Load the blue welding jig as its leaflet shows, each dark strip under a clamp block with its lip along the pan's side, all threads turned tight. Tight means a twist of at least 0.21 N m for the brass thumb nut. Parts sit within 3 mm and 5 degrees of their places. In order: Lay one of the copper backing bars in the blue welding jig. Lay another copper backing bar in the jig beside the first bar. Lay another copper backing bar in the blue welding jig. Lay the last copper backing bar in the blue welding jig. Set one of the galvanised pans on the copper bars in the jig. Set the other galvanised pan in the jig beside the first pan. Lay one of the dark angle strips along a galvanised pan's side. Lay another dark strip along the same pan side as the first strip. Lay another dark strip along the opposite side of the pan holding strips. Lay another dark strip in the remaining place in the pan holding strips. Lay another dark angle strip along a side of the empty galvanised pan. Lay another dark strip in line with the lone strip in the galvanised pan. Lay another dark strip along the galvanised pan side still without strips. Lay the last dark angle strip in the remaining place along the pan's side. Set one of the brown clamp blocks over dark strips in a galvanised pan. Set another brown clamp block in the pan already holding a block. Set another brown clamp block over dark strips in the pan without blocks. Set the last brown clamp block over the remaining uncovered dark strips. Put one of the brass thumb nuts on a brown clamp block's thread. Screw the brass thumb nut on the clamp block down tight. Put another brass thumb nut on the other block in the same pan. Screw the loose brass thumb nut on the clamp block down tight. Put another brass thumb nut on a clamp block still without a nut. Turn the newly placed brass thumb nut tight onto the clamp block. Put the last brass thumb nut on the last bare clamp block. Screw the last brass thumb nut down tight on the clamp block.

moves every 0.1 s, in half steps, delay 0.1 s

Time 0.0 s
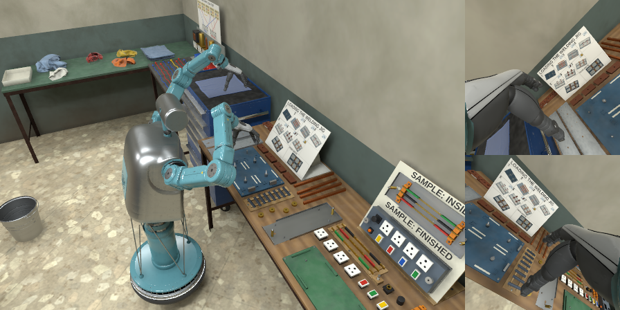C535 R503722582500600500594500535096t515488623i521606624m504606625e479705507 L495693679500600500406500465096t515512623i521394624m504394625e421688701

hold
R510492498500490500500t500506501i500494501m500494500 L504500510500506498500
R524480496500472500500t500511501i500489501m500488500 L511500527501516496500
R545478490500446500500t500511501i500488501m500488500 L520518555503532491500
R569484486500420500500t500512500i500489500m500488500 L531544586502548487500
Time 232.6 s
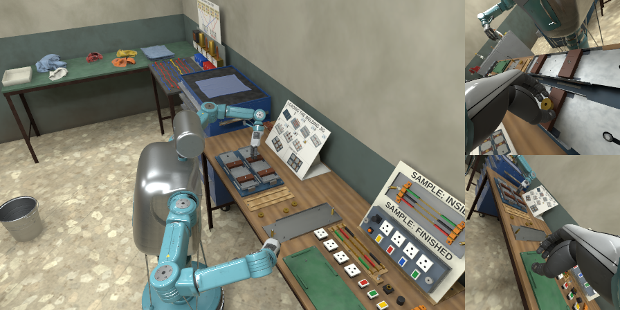C535 R523753445512597523542474587022t515529624i522565625m504565625e441729406 L519784649500600501493499600031t516477625i524431625m506431625e449726673

L500498500500390498500
L500500498499396496500
L500500498499404496500
L500498498500410498500
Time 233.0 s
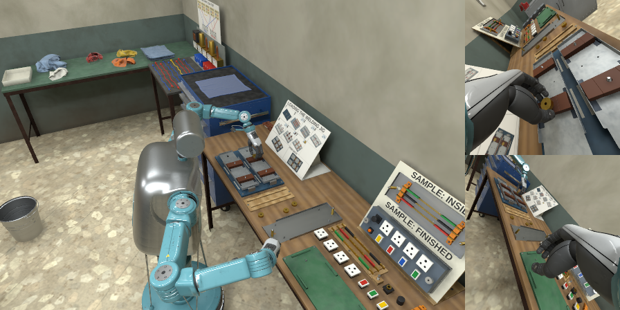C535 R523753444512597523542474587022t515529624i522565625m504565625e441729406 L519785649499600501424499565031t515476625i524431625m506430625e431729676

L500498498500414498500
L500498498500414498500
L500500500498414498500
L500500500500410498500
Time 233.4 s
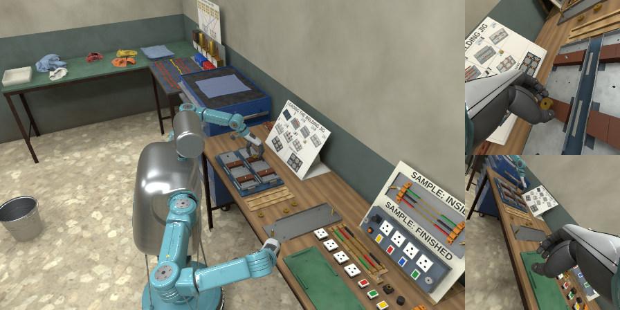C535 R523753444512597523542474587022t515529624i522565625m504565625e441729406 L519784649499600501400499509031t515476625i524431625m506430625e427730677

L502500500500400500500
L502500500500392500500e578470491
L502500500500386500500
L502498502502382500500
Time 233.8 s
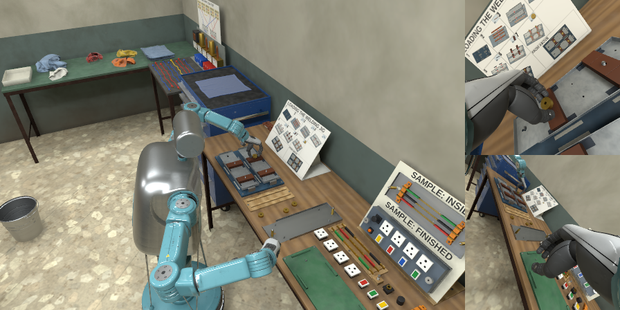C535 R523753444512597523542474587022t515529624i522565625m504565625e441729406 L519784649500600499420499440031t515476625i524431625m506430625e441725675

L502502500502380502500e617470460
L500502500500382502500
L500502500500394502500e588486455
L500502498500414502500
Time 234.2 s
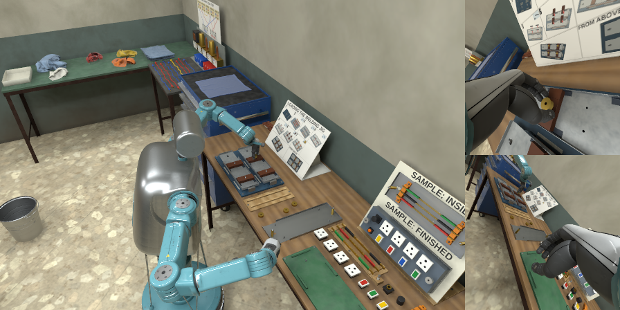C535 R523753444512597523542474587022t515529624i522565625m504565625e441729406 L519784649501600499492500400031t515476625i524431625m506430625e462721667

L500500498502450502500
L498500498500480502500
L498500500
hold
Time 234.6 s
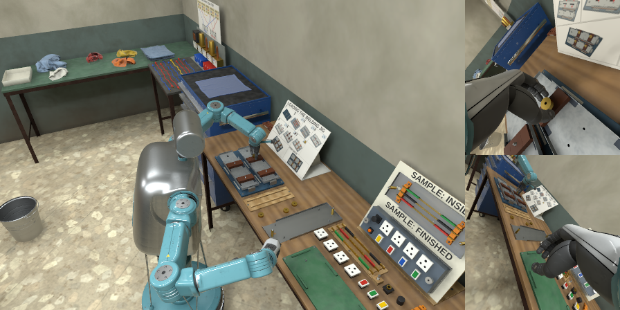C535 R523753444512597523542474587022t515529624i522565625m504565625e441729406 L519785649500600500524500403031t515476625i524431625m506430625e467721664

hold
Lt500494500i500505500m500505500
hold
Lt500494500i500506500m500505500
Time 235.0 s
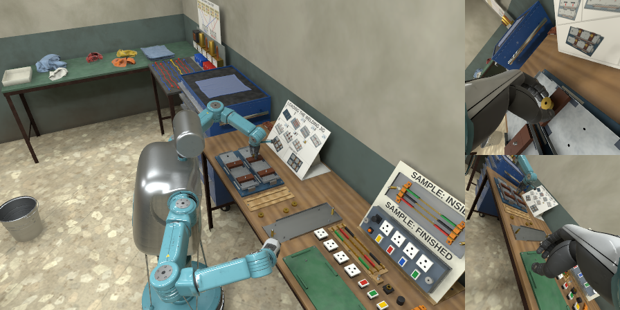C535 R523753444512597523542474587022t515529624i522565625m504565625e441729406 L519785649500600500523500403024t515473625i524434626m506434625e467721664

Lt500500499i500501500m500505500
Lm500502500
Lt501487497i499507498m500505498
Lt502476493i498512496m500509496
Lt502475492i498513496m500510495
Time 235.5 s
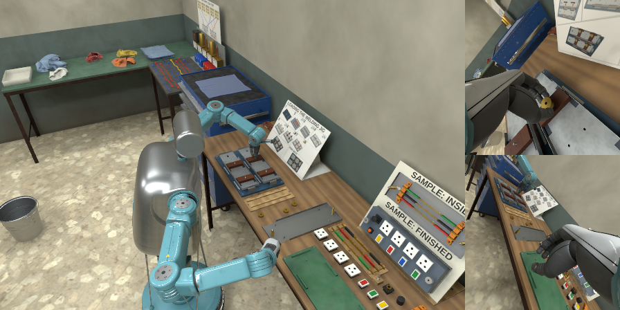C535 R523753444512597523542474587022t515529624i522565625m504565625e441729406 L519785649500600500523500403019t515470624i524436625m506437625e467721664

L500500500500526500500i498513496
L500500502500568500500
L500500502500600500500m499510496e429502538
L500500500500612500500t503475491i497513496m499511495
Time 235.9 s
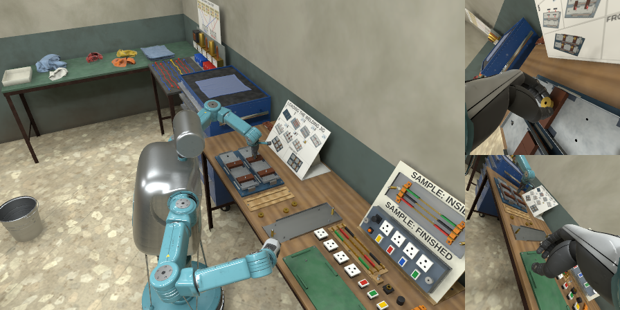C535 R523753444512597523542474587022t515529624i522565625m504565625e441729406 L519785649500600500482500402018t515470624i525436625m506437625e458722669

L500500500500614498500t503472489i497515495m499512495
L500500500500612498500t504470487i497516494m500514493e390526535
L500500500500610500500t504468487i497517494
L500500500500608500500
